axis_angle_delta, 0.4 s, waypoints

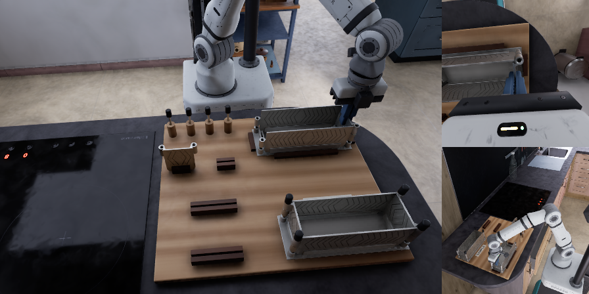R 463 320 88, -1 0 -100, 0 100 0, 2. Base. Camera 990 -39 626, -65 3 -76, 8 100 -2

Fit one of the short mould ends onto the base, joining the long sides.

position: 0.0 0.0 0.0; gripper: 2.0
base: 0.0 0.0 0.0
